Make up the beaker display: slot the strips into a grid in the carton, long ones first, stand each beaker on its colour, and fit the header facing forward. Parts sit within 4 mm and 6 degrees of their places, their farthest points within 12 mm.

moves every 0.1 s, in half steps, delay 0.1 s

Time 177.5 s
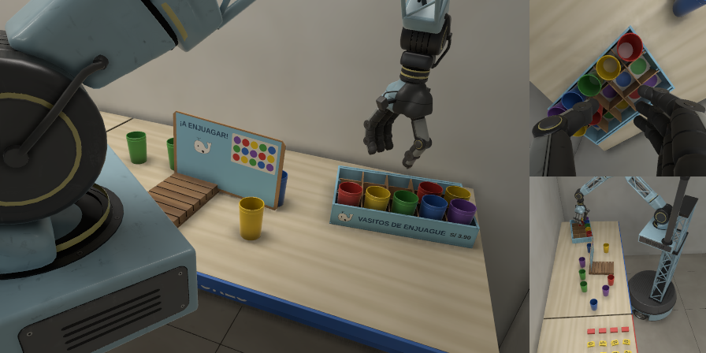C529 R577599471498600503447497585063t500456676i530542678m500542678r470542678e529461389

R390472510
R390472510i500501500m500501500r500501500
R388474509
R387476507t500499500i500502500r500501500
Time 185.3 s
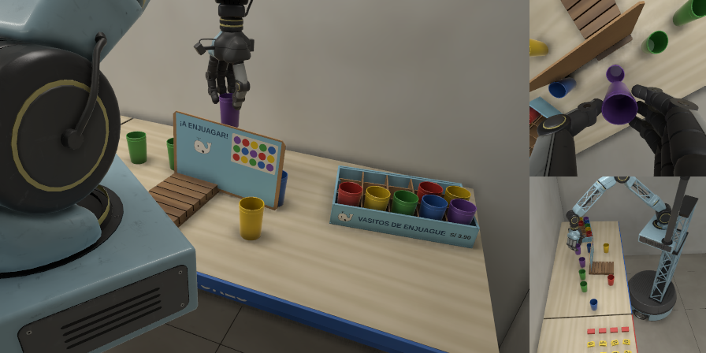C529 R485588513500600500447500585050t500465675i530531677m500538679r470531677e487454416

R610512454i500499500m500490498r500499500
R610512454
R608510455
R608512455
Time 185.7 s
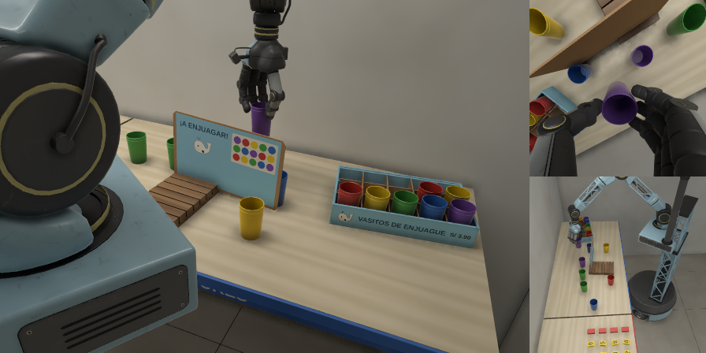C529 R507590505500600500447500585050t500465675i530530677m500538679r470531677e498453410

R608510455
R611508456
R610508457
R610508457
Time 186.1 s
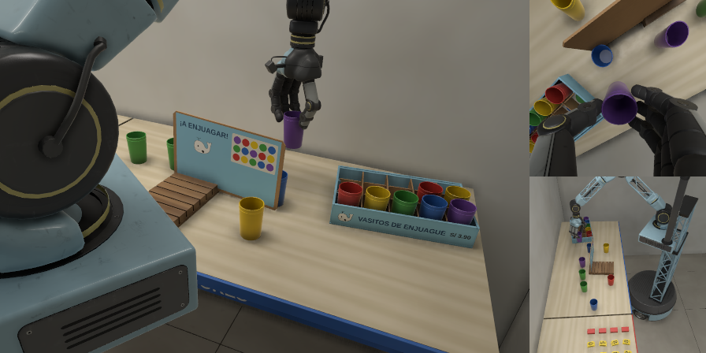C529 R529592496500600500447500585050t500465675i530530677m500538679r470530677e508455404

R610506457
R612502457
R612502457
R611500459
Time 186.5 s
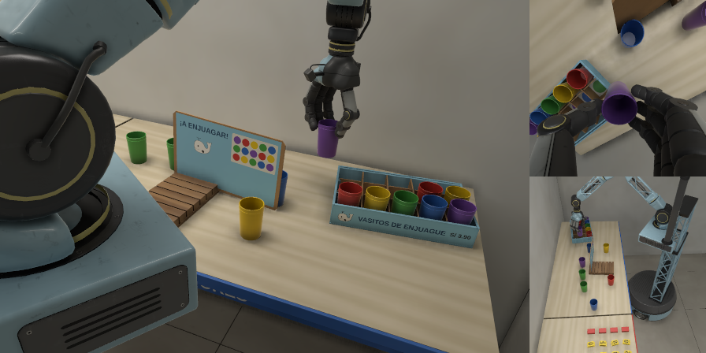C529 R551593487500600500447500585050t500465675i530530677m500538679r470530677e518458398

R610500457
R611500459
R611502459
R608506461
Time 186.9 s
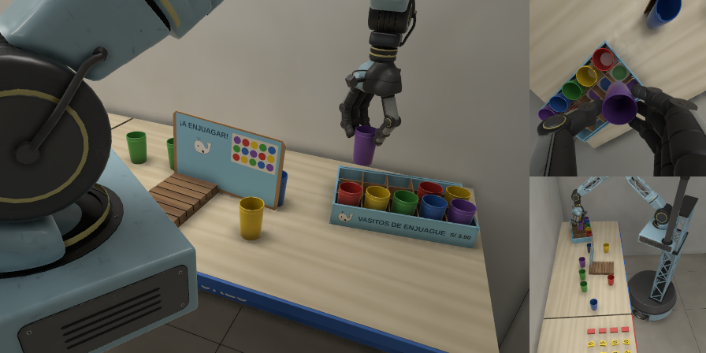C529 R570593480500600500447500585050t500465675i530530677m500538679r470530677e525461394

R603510462
R583516469
R553522480
R524520491
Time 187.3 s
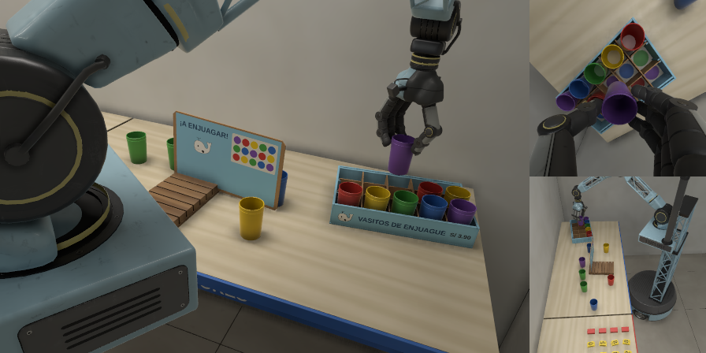C529 R592596472500600500447500585050t500465675i530530677m500538679r470530677e535470390

R509510498
hold
hold
hold
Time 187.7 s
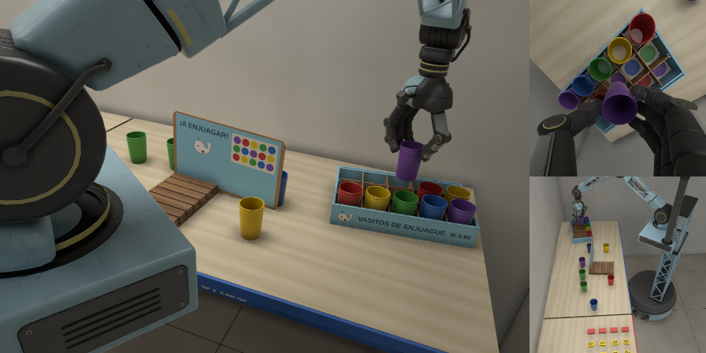C529 R594598472500600500447500585050t500465675i530530677m500538679r470530677e536471390

R500516500503498503500
R502534499505498503500
R502556496e526534494
R500566497e524538501
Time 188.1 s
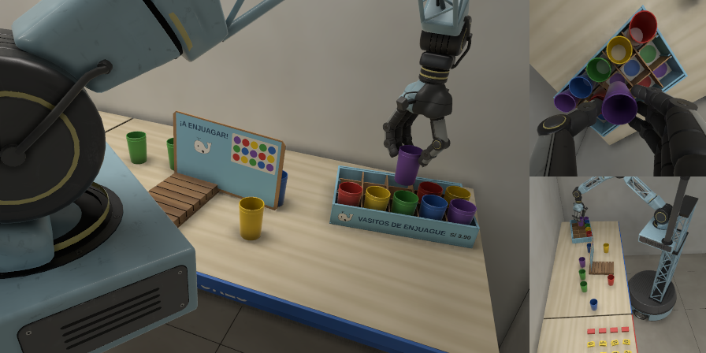C529 R594604471499600502446497584050t500465675i530530677m500538679r470530677e539474389

R499574498501500502500e522544511
R500574500
R500566500
R500552500
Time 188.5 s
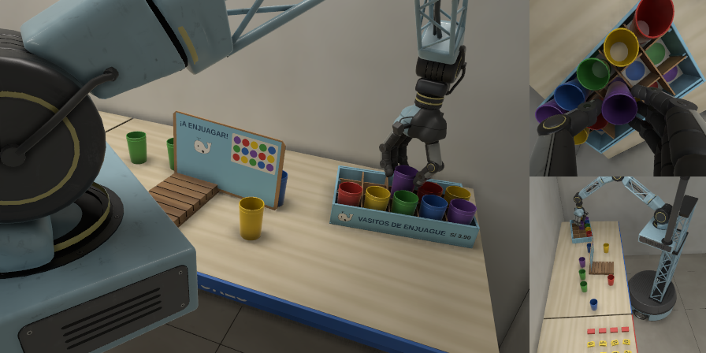C529 R594617471498600503446497584050t500465675i530530677m500538679r470530677e542481391

R500538500
R500526500
hold
hold
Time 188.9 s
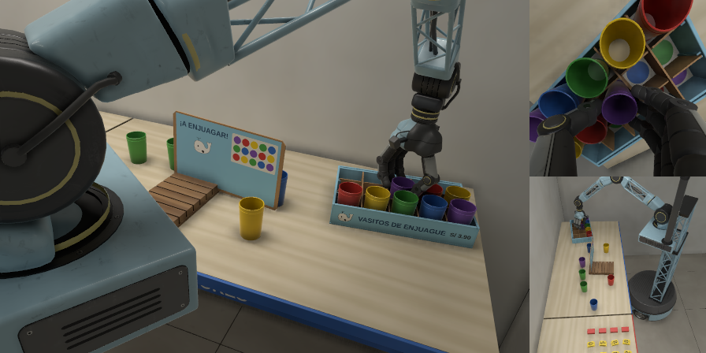C529 R594624471498600503446497584050t500465675i530530677m500538679r470530677e543486393

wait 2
R500502500t500504500m500492499
Rt500501500m500497500
Rt500500499m500501500
Rt500499500i500501500r500501500
Ri500502500m500501500r500502500
Rt500499500m500501500
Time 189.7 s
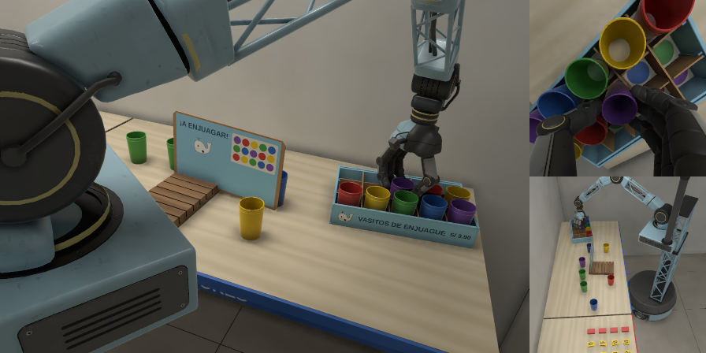C529 R594624471498600503446497584053t500463675i530531677m500540679r470532677e543486393

Rt500497500i500504500m500503500r500504500
Rt500494500i500508500m500505499r500508500
Rm500503499
Ri500506501m500501500r500505501
R500494500m500498500
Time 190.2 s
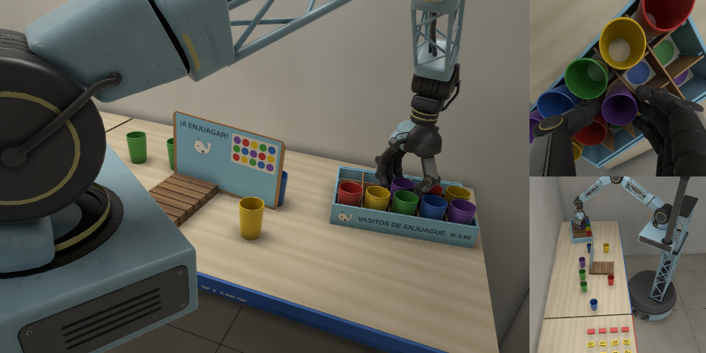C529 R594624471498600503446497584062t500458675i530539678m500544678r470539678e543486393

R498478501r500502500
R495462504m500498500r500501500
R488452507
R470454511t500499501
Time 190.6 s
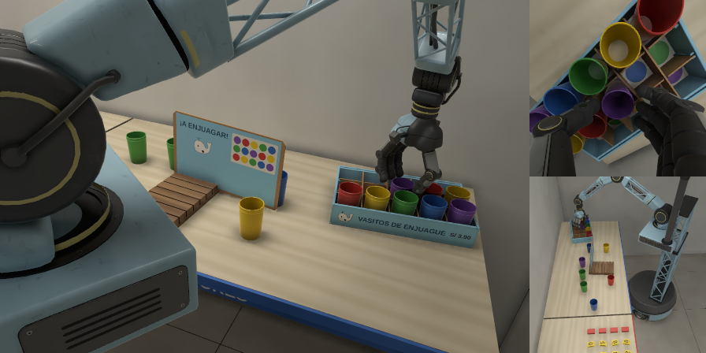C529 R593618472498600503447497584061t500458675i530541678m500542678r470541678e542482392

R442464521
R415476528t500499500i500501500m500501500r500501500
R397484532
R391488535
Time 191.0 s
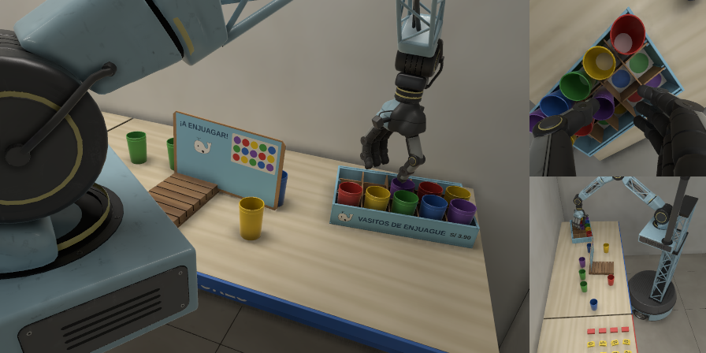C529 R578613477498600503447497584062t500456676i530541678m500542678r470541678e535474394

R390490533
R390492536t500499500i500501500r500501500
R390494536
R390496536t500499500i500501500m500501500r500501500
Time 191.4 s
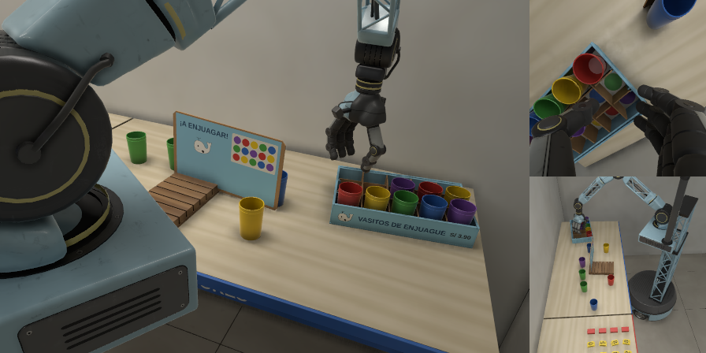C529 R559611483498600503446497584063t500456676i530542678m500542678r470542678e527468399

R390496536499500498500i500501500
R390496536
R390496539
R392498539t500499500i500501500m500501500r500501500
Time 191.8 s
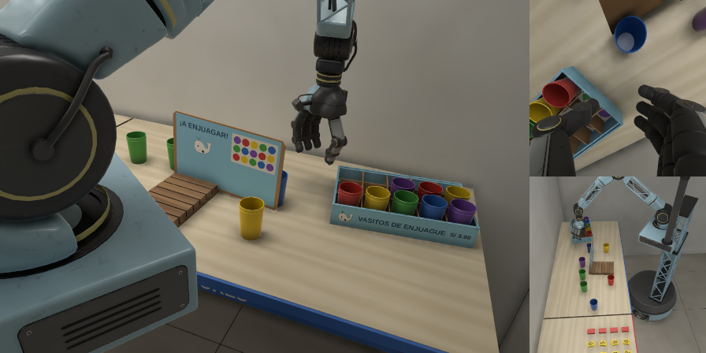C529 R537611490499600502447498585064t500456676i530542678m500543678r470542678e516463406

R392498539
R391498540t500498500i500501500m500501500r500502500
R392498542i500501500r500501500
R392500542
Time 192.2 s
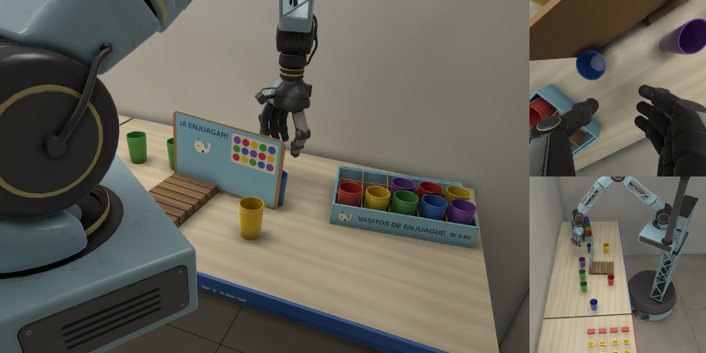C529 R512610499499600502447498584065t500454676i530543678m500543678r470544678e502461415

R393500543
R392500545498500501500t500499500i500501500m500501500r500501500
R395500545
R393502543i500501500
